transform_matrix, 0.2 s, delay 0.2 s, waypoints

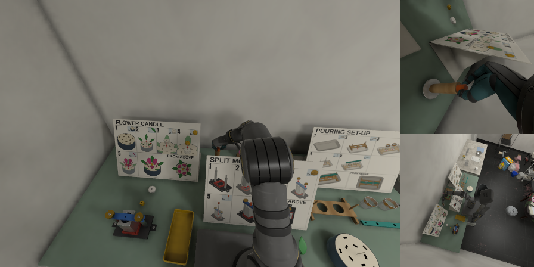R 528 120 129, 34 1 -94, 0 100 1, 5, tips 13 25 104, 13 48 105, 5 37 56. Base. Camera 22 166 715, 72 6 -69, 9 -100 0
matrix: -0.942 -0.001 0.336 0.528 0.001 1.000 0.006 0.120 -0.336 0.006 -0.942 0.129; gripper: 0.005; thumb: 0.013 0.025 0.104; index: 0.013 0.048 0.105; middle: 0.005 0.037 0.056
base: 0.000 0.000 0.000

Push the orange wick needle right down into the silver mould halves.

matrix: -0.939 -0.001 0.345 0.528 -0.001 1.000 -0.001 0.120 -0.345 -0.001 -0.939 0.180; gripper: 0.000; thumb: 0.014 0.039 0.100; index: 0.015 0.035 0.100; middle: 0.005 0.037 0.054
base: 0.001 0.000 0.000
